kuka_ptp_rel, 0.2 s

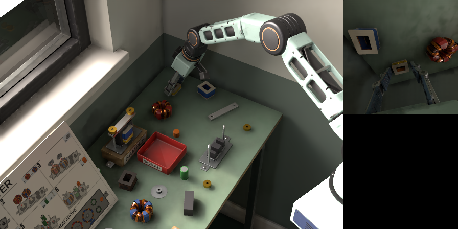R joints 4 64 8 63 0 32 -20, 768 30 791, 36 11 -93, -31 95 0, 63. Torso joints 326. Camera -369 867 2120, 56 -40 -72, -61 -80 -3

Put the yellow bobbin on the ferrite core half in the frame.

PTP_REL {A1 -0.08, A2 0.52, A3 -0.03, A4 -0.56, A5 -0.02, A6 0.06, A7 0.01}
